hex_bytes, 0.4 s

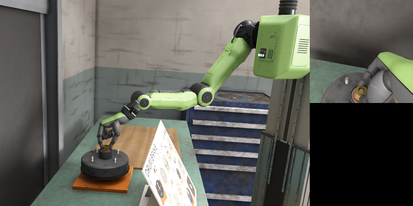R -160 419 1054, -7 89 -45, -99 0 16, 3, tips 4 35 122, 17 63 125, 7 44 63, -10 41 57. Base. Camera 1380, 1 22 97, 100 -6 0

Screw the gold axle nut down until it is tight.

800800800800800800EFB70B63B8C77C29CB8E1800800800800800800800800800
